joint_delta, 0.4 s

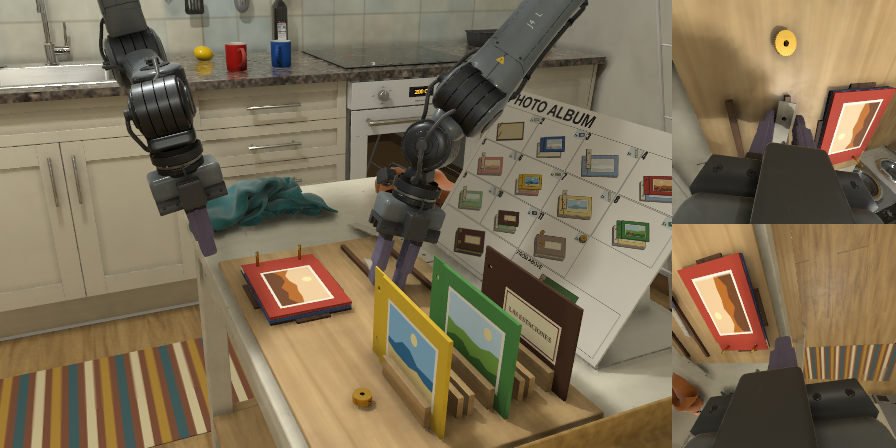R joints -15 -6 -23 105 11 -93 -9, 308 -39 907, -6 20 -98, 33 -92 -21, 0. L joints 43 57 -99 104 -30 -23 128, 307 226 850, 9 -27 -96, 16 -95 28, 28. Torso joints 613. Base. Camera 1111 114 1283, -92 4 -40, 4 100 1

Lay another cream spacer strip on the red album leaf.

L504503501511493493499472 B500500500
